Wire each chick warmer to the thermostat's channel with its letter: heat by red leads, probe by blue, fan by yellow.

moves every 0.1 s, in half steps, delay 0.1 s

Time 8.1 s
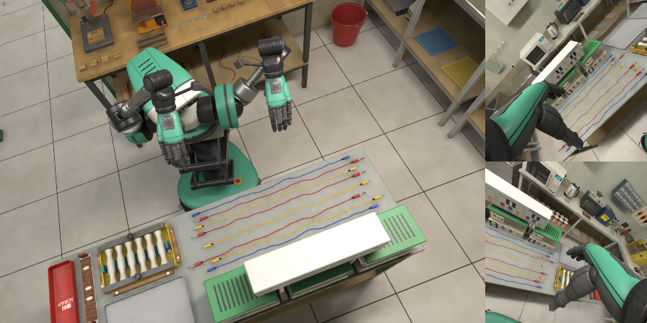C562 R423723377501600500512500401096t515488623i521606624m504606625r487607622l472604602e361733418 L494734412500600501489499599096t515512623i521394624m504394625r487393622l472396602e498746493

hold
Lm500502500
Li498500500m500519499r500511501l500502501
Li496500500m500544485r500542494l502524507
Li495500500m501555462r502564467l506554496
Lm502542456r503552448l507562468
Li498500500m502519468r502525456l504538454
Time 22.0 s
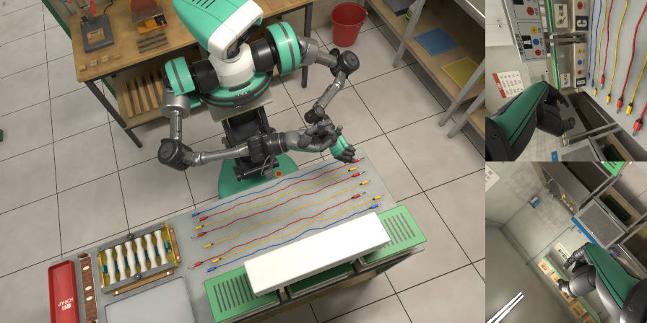C562 R522696360551415486586550508013t515527624i515566625m506544574r490540566l478539560e403752384 L567801404579561500501500600013t515473624i516434625m506456574r490460566l479461560e570783502

R374584414621506449500e420604529
R368604411616512449500e420596541
R363620414609520452500e422584549
R359634419599526455500e423570555
R356646430590534460500e424558557
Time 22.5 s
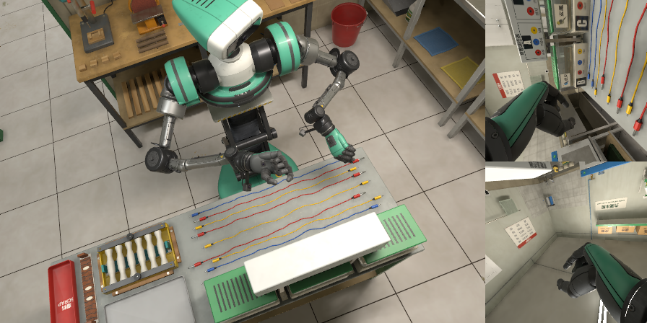C562 R489724338514450415598497518013t515527624i515566625m506544574r490540566l478539560e381774395 L567801404579561500501500600013t515473624i516434625m506456574r490460566l479461560e570782502

R356650446583540467500e430544558
R360652465577542473500e434534558
R364644483568544478500e438522556
R371638502561544482500
R379626519556542485500
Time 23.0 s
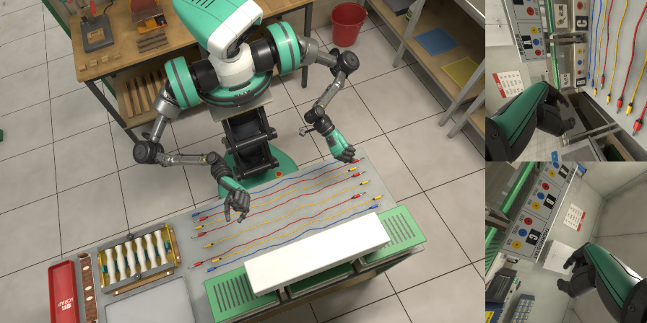C562 R451765330474514404593475471013t515527624i515566625m506544574r490540566l478539560e364782410 L567801404579561500501500600013t515473624i516434625m506456574r490460566l479461560e570782502

R389614529552540490500
R399600537547538493500
R411584542541536494500
R421570543536534497500e475498529
R433558540531530500500
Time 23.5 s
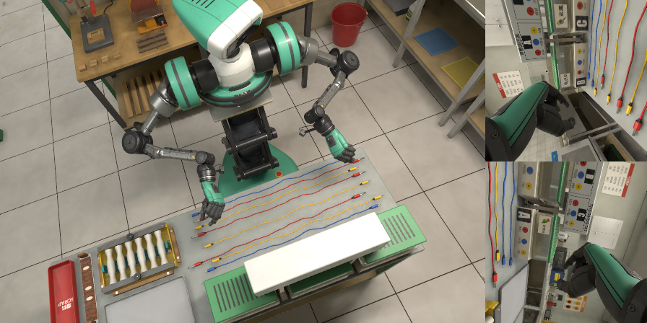C562 R424791341449551430576487436013t515527624i515566625m506544574r490540566l478539560e353780420 L567801404579561500501500600013t515473624i516434625m506456574r490460566l479461560e570782502

R444548536526524501500
R456536531521520499500
R466524525514514501500 L500500500
R478514518510510501500
R489508509
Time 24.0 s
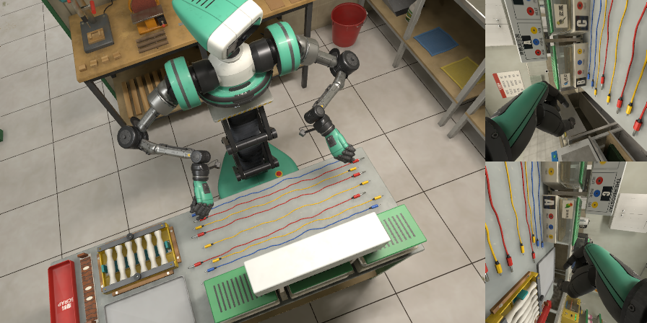C562 R413800349440561448564499424013t515527624i515566625m506544574r490540566l478539560e349778424 L567801404579561500501500600013t515473624i516434625m506456574r490460566l479461560e570782502

R497502502503502501500 L500500500500502500500
hold
hold
hold
R503504489500502500500t500504500i500497500 L507504491500498500500t500497500i500502500
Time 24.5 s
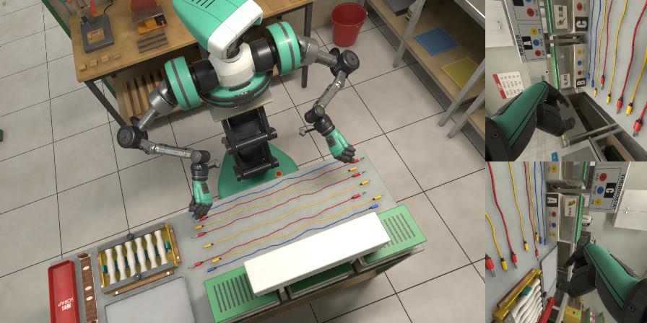C562 R413801350439561450564500423013t515527624i515566625m506544574r490540566l478539560e349778424 L567801404579561499502500600013t515473624i516434625m506456574r490460566l479461560e570782502

R506510475500504500500t500503500 L513510478499496498500t500496500i500503500
R511520456498508501500t500509498i501492498m500500498r500500498l501500498 L523520461501492497500
R516530437498510504500t500499500i499500500m499500500r500499500l501500500 L534530445501490497500i500501500l500500499
R524538418498512504500t500505499i500495499m500500499r500500499l500500499 L543538428500488496500t500493498i500506498m500500498r500499499l500499498
R526542407498514504500t500498501i500502501m500500501r500500501l500500501 L549544417500486496500t500501500i500499500m500500501r500500501l501500500
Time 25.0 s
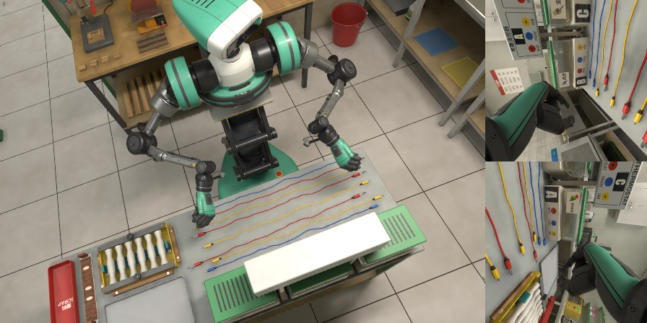C562 R415807337434560454557501418006t515532624i515562625m506543574r490540565l479539559e360787419 L575807393580560505494500600006t515468624i516437625m506456574r490460565l478461559e565789492

R526544403498516504500t500502500i500498500 L551548414501486495500t500495499i500505499m500500499r500500499l501500499
R526546403498516504500t500508498i501492498m500500498r500501498l500500498 L552548415500486496500t501491498i501509498m500500497r500500497l500500498
R524548411495516503500t500498501i500501501m500500501r500500501l500500501 L547550423500486496500t501486496i502514496r500500497l501500497
R519552423495514503500m500500501r500500501l500500501 L542552433499486494500t499504501i499496501m500500502r500500502l500500501
R513556439496514505500 L534558447499486494500t499510503m500500502r500500502
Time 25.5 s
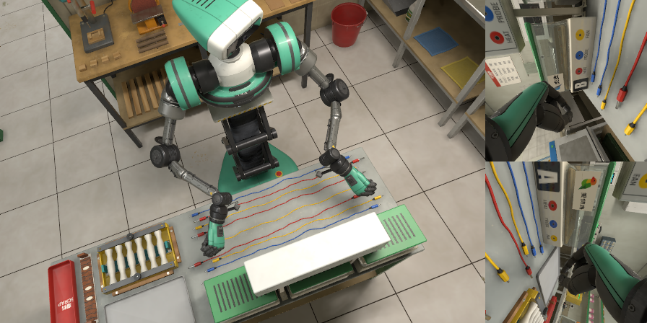C562 R421820313425556464544501410003t515533624i516560625m506543574r490540566l478539559e384793408 L587820373581556518479499598000t516459622i517446623m506457571r490460563l479461557e556794471

R508558455498516504500 L527562463500486496500m500500502r500500502
R505558469497514502500t500499500 L518558475500488496500t500505501i499496501m500500501r500500501l500500501
R504550479497510502500 L513550483498490497500
R502536487497508502500 L508536490499494498500
R500522493498506501500 L507522496499496498500
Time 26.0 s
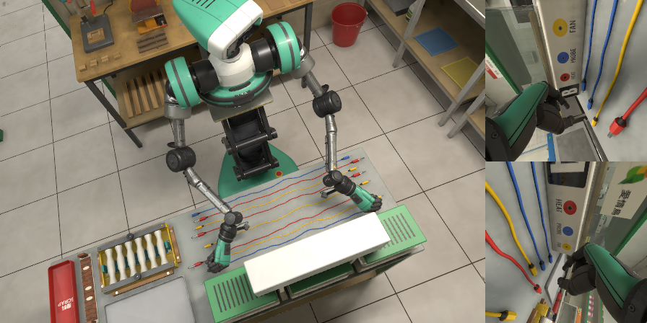C562 R422834305420553473532500405007t515531625i516562626m506544574r490540566l478539560e398793404 L592834366580553527469500595007t515469624i515437625m506456574r490460566l478461560e548795461

L503510498
R500504500
R500500500 L498500501500500500500
hold
hold
L500498500
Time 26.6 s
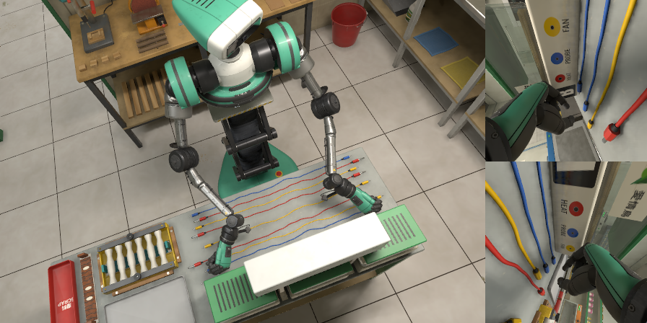C562 R422835305419553473531500405007t515531625i516562626m506544574r490540566l478539560e400793404 L593835366581553527468500595007t515469624i515437625m506456574r490460566l478461560e547795460

hold
hold
hold
L502498499
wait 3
R503514501 L498512501500496500500
R503530501 L496528500500494500500
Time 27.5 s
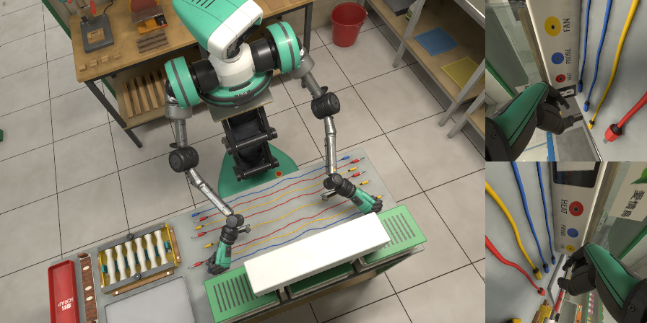C562 R422836305420553473531500405007t515531625i516562626m506544575r490540566l478539560e400793404 L593836366580553528467500594007t515469624i515437625m506456574r490460566l478461560e546795459

R504544500 L493542500500494500500
R502546496 L493546497500494500500
R504536495 L496536498
R503520493 L497522499
R502508496 L499510503
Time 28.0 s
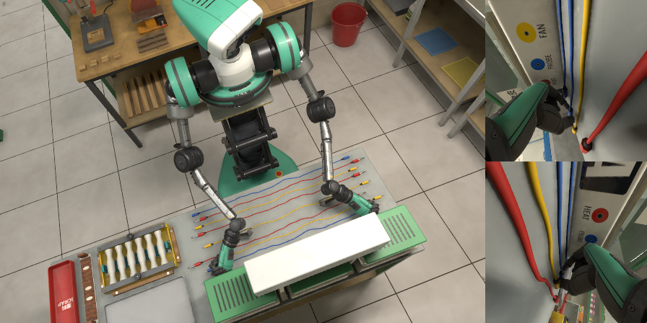C562 R423845304419553473531500405007t515531625i516561626m506544574r490540566l478539560e406793404 L591845366579552531463500593007t514469624i515437625m506456574r490460566l478461560e541795455

hold
Ri500502500
Rt500504500i500497500 Lt501498500i500502500
Rt501506500i501495500 Lt501496500i500504500
hold
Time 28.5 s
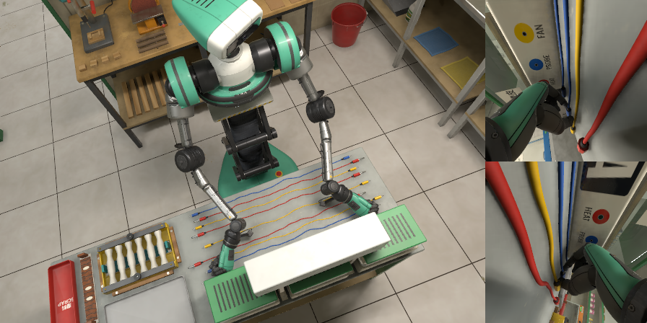C562 R423845303419553473531499405004t514533625i515561626m506544575r490540566l478539560e406793404 L591845366579552531463501593006t514467624i515437626m506456574r490460566l478461560e541795455

Rt501506500i501493500 Lt501496500i501505500
Rt501501499i501496499 Lt501496500i501506500
Rt501506498i501492497m500500499r500500499l501500499 Lt501496500i501507499
Rt501511496i502488495m500500497r500500497l501500497 Lt501498500i501508499
Rt502514495i503485494 Lt501497499i501507498
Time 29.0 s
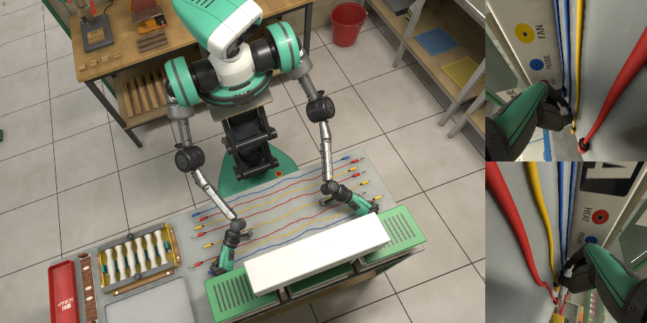C562 R423845303420553473532499405000t515536624i516559626m506544573r490540565l479539559e406793404 L591845366579552531463501593001t514464625i515440626m506456574r490460566l478461560e541795455

Rm500500497r500500497l501500497 Lt502492497i502511496m500500498r500499498l500500498
Rt501512496m500500497r500500497l501500497 Lt502487495i503515494m500500497r500500497l501500497
Rm500500497r500500497 Lm500500497
Rt501511497m500500497r500500497l500500498 Lm500500497r500500497l501499497
Rm500500497r500500497l500500498 Lm500500497r500500497
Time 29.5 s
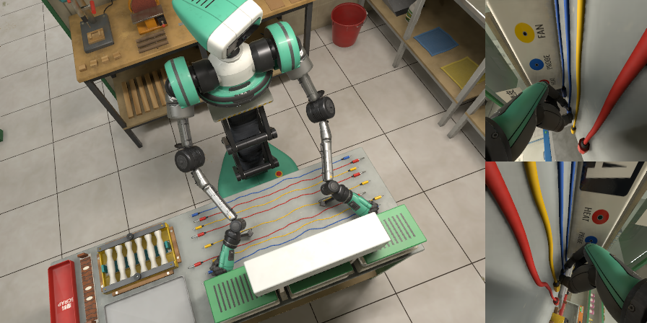C562 R423845303420553473531499405000t515537624i516559626m506544569r490540561l479539555e406793404 L591845366579552531463501593000t515463624i516441626m506456571r490460563l479461556e541795455

Lm500500497l501499498
Rt501511496m500500497r500501497l500501498 Lm500500497r500500497l500500498
R499504503t502513495i503483494m500500497 L500504500t502487495i503517494m500500497l500500498
R499500503t502515494i503482493m500500497 L501500502t502485495i503518493m500500497r500499497l500500498
R499494505502498499500i503481493r499501499l500501499 L499492505m500500497l500499498
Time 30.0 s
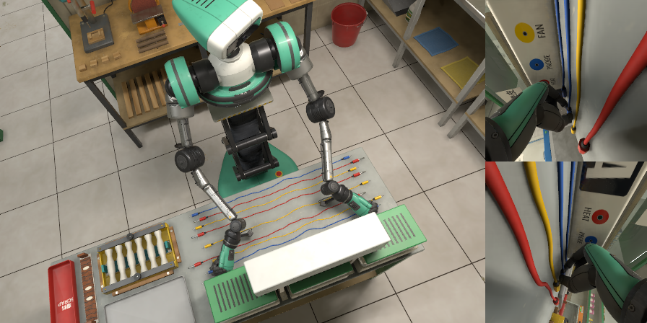C562 R423845303420553473531499405000t515537624i516558626m507544565r490541557l479540552e406793404 L591845366579552531463501593000t515463624i516442626m507456566r490460559l479460553e541795455

R496482512502496499500m500501498 L494480513501502502500i503518493m500500497r500499498
R493466523500492500500t501510497i502487496r500501499l500501499 L487464524500508500500t501489497i502513496e533508543
R487454540500486500500t501507498i501492497r500502499e422510521 L476454545500516500500t501493498i501508498m500499498r499499499l500499499
R485448558500480500500t501508498i501491497e401508529 L465448563500522500500t501492497i500509497m500499499
R482442571500474500500t501510497i501489496 L456444578500528500500t501490496i501511496r500499499
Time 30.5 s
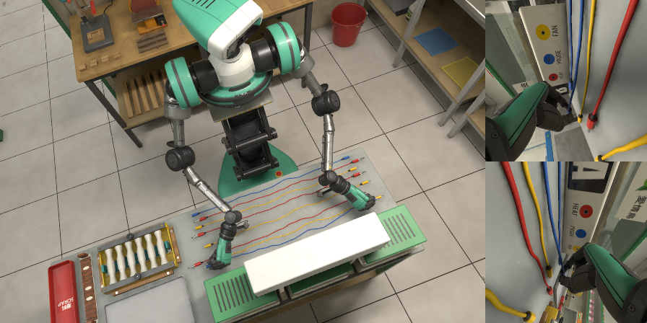C562 R422836311423553465541499409001t515536624i516558626m507545563r490543556l478542551e389796409 L587836374582553522473501596000t515464624i516442626m507455563r490458557l478458551e551797470

R481442581502470499500t501512496i502487495 L449444586502534499500t502488496i502513495r500499499
R479438585503466501500t502514496i503485495 L446444581502536499500t502486496i503514495
R480436587503466501500t502515495i503484494 L444448571501536502500t502484495i503515494
R487436580500464500500t502517494i503483493 L441458542501536502500t502483494i503517494
R499438568500464500500 L438468509502536499500r500499500
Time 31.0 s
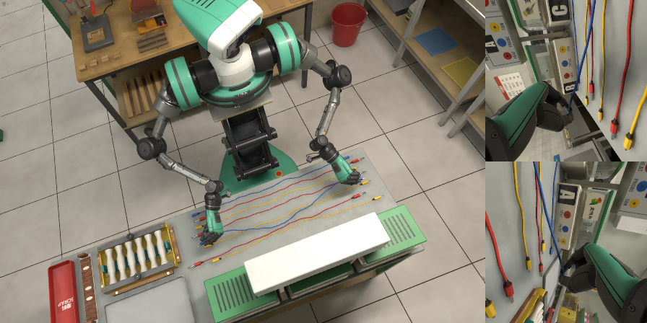C562 R418818334440554441570500429000t515536624i516557626m507545563r490543556l478542551e360788420 L571822391584553492509500600000t515463624i517442626m507455563r490457556l478458551e564791496

R516438551503464501500 L435482469502536499500
R532436534503466501500e459442497 L431490439500536500500t502486495i501515494e496506465
R551434519502466499500 L431494423500536500500t501491497i500510496e489510451
R564434506502464499500 L430496418500536500500t502489497i501511496
R573432498502464499500t502514495i503485495 L428496422501536502500t502487496i502513496
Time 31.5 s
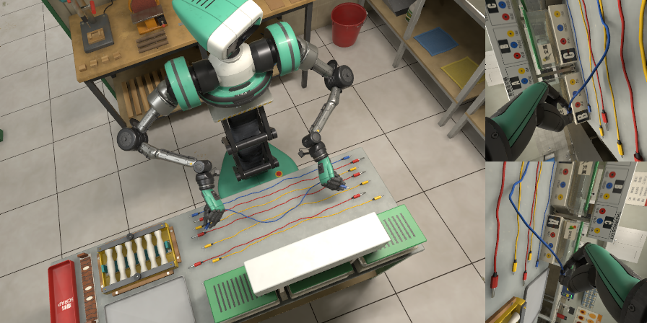C562 R429803340459555427588501452000t515536624i516557625m507545563r490543556l478542551e350775420 L554820375579553468538499593000t515464624i516442626m507455563r490457556l478458551e563792488

R576432494502464499500t502516494i503484494 L424498427501538502500t502485495i502515495
R579432492501462497500t502517494i503483494 L419500434498538501500t502484494i502517494
R578434491499462498500i502482493 L413502440498538501500t502483494i503518493
R578440486500464500500 L408504448500536500500
R578448482502464499500 L404504452500536500500
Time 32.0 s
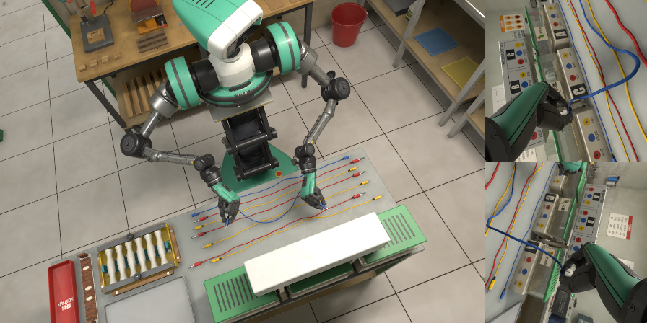C562 R451786338486555418599501483000t514537624i517558626m507545563r490543556l478542551e358774410 L532820357564553445566499575000t515463624i516442626m507455563r490457556l478458551e558793475

R574462472502462499500 L405510454499538503500
R571474462501462497500 L410514451499538503500
R567490453501464497500 L424522447500538500500
R562502447502466499500 L438530446500538500500
R550506447500468500500 L459534450501534502500
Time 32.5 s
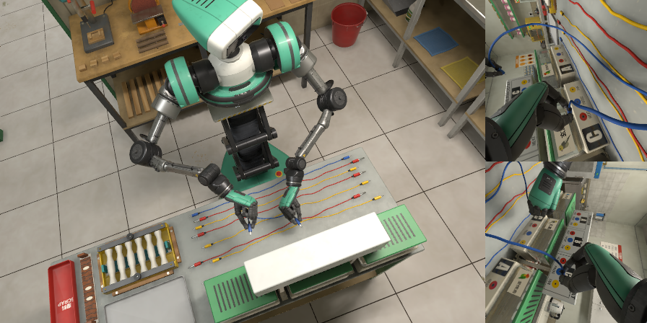C562 R470781327513557419599501516000t514537624i516558626m507545563r490543556l478542551e371773399 L509825343542554426587499549000t515463624i517442626m507455563r490457556l478458551e553791461

R537506452499472498500 L479530457501528502500
R522506466499482498500 L495520468501520502500
R510504478499488498500t504516494 L504510479500514500500
Rt504511496i502487495 L504504491t502486495i501515495
Rt503507498i501492497 Lt502491497i500509497
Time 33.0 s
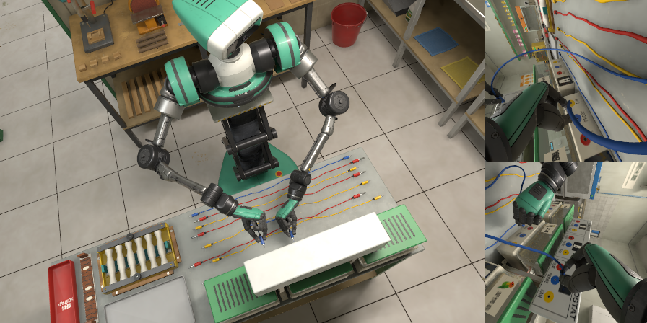C562 R477782319527556422595500532000t515537624i516558626m507545563r490543556l478542551e377771395 L506830335529554421594499533000t515463624i516442626m507455563r490457556l478458551e553782452

L501500502t502493497i501508497
R500500500m500500501
Lm500500501
R500500500 Li501507498
hold
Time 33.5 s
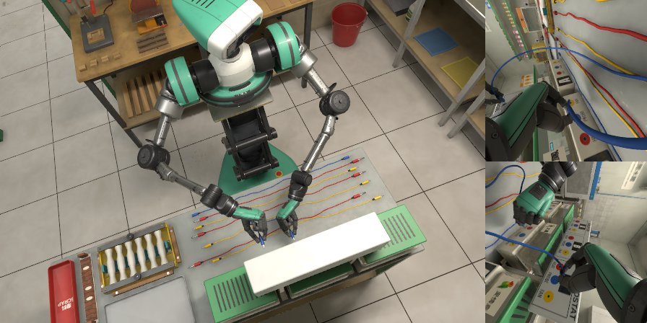C562 R477782319527556422595500532001t517536624i516558626m507545563r490543556l478542551e377772395 L506830335528554421594499533001t516464624i516442626m507455563r490457556l478458551e553782452

R500500500 L499500498
R502510492501498502500 L503508489498498501500
R506520483 L506518478496498500500
R507524477 L507522473495498499500
R508522479502498499500 L505520474496496498500
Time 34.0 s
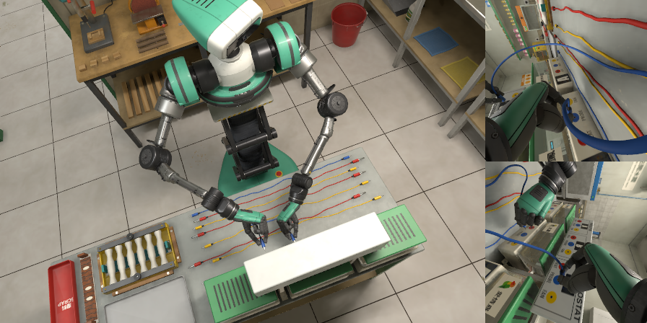C562 R478785316527557422594500533001t517535624i516558625m507545563r490543556l478542551e380772395 L507833331530552420594500535000t516464624i516441626m507455563r490457556l478458551e550783450

R504514488t499508498r500500501l500500501 L502512485
hold
hold
Lt500492498i501508497l500500501
hold
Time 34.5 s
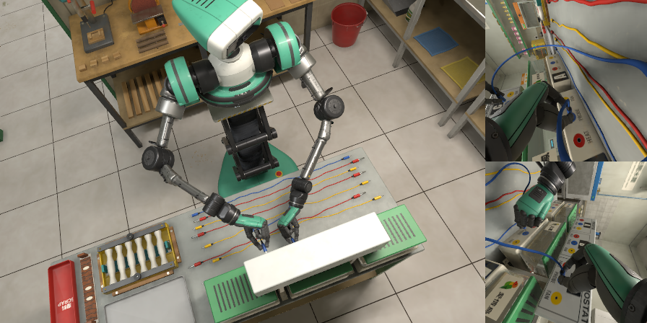C562 R478787315528557423594499534001t516535625i516558625m507545563r490543557l478542552e381773394 L507834329531551420593500536000t515464624i516442626m507455563r490457556l478458551e548784449

hold
hold
hold
hold
R502500499498502501500 L501502497
R505500497498506501500 L501504495
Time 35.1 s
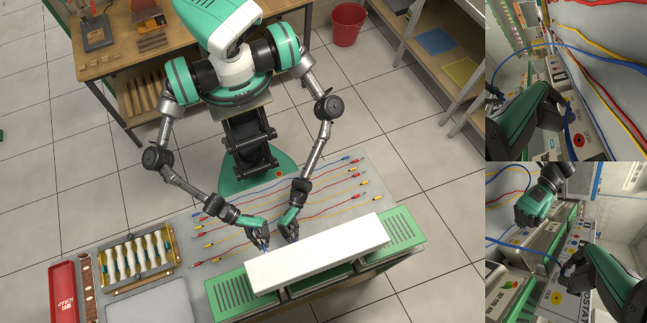C562 R478787314527557423594500533001t516535625i516558625m507545563r490543557l478542552e381773394 L508835329531551420593499536000t515464624i516442625m507455564r490457556l478458552e548784449

R506500494500504500500 L500504493
R503500493 L502500492
R501500495 L505498492
R501500495 L503498493
R503500493 L501500495
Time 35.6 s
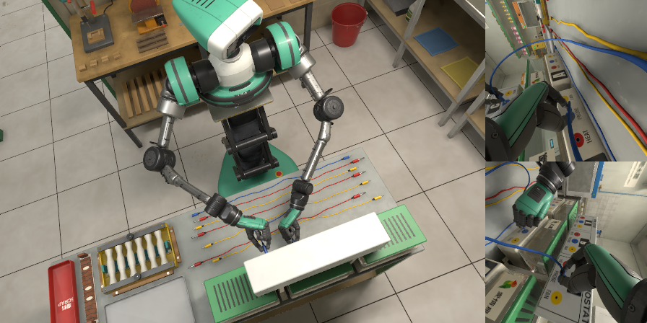C562 R479787313526557422595500532001t516535625i516558625m507545563r490543557l478542552e383773394 L508835327531551420593500536000t515464624i516442625m507455564r490457556l478458552e547783447

R503498493 L500500493
L501498495
R501500497t500510497
R501500497t500512496i501490497r500500499l501500499
Rt500510497i501492498
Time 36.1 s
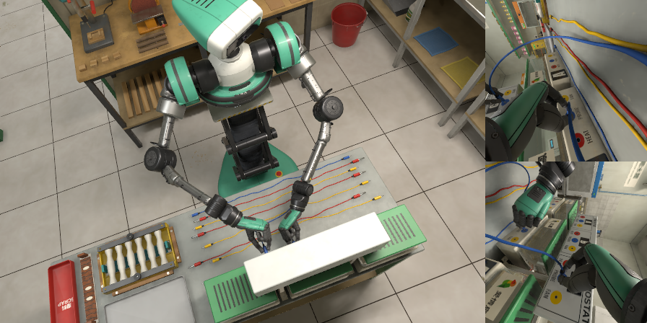C562 R479787312526557422595500532001t516536625i516558625m507545563r490543557l478542552e384773394 L508835326531551420593500536000t515464624i516442625m507455564r490457556l478458552e546782446

Rt500511496i502490497m500500499
Rt500512496i502487496
Rt500514495i502486495 L502502499
Rt500515495i502484494 L502504499
Rt500517494i503482493
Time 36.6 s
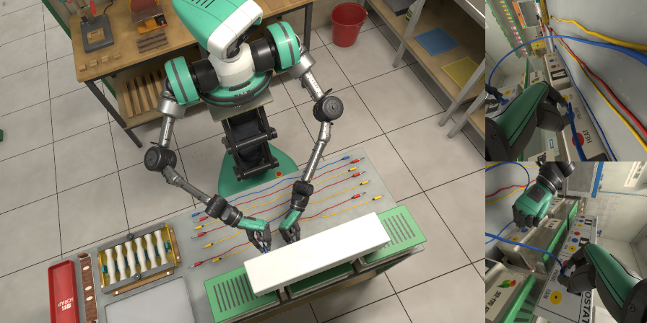C562 R480787312526557422595500532000t516537624i516558626m507545563r490543556l479542551e384773393 L509835326531551420593500536001t515464624i516442625m507455564r490457556l478458552e546782446

Rt501517494
Ri503483493
hold
hold
Rt502524489i505476489 Lt501488496i502511497
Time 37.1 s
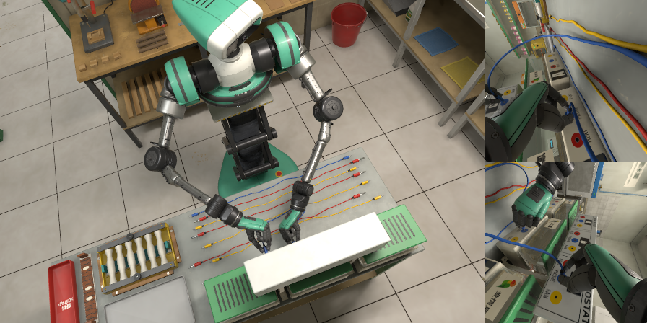C562 R480787312526557422595500532000t516536624i516557625m507545563r490543556l479542551e384773393 L509836326531551420593500536001t515464624i516442625m507455564r490457556l478458552e546782446

R500500496t502527488i505474488 L501500497t501486495i502512496l501500500
R502500492t502528487i505473487 L503500493m500500499l501500499
R503500489t502527488 L506500490i502513496
R503500486 L504500488t502486495i502514495
R505502485 L505500485t502483494i503517494
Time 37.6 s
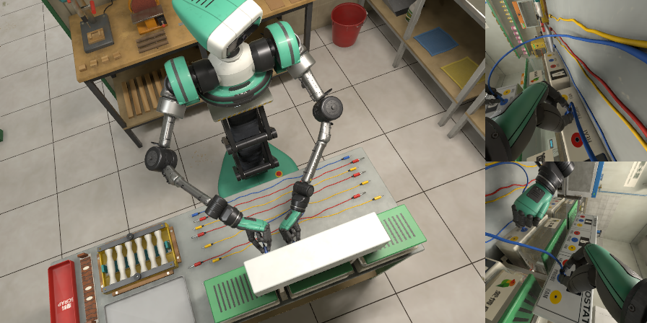C562 R480787311526557422595500532000t515537624i517557626m507545563r490543556l479542551e385772393 L509835325531551420593500536000t515463624i516442626m507455563r490457556l478458551e546781444

R504502488 L504500488t502480493i503520492
Lt502478491i503522490
Lt502475490i503525489
Lt503473488i503527487
L503504493
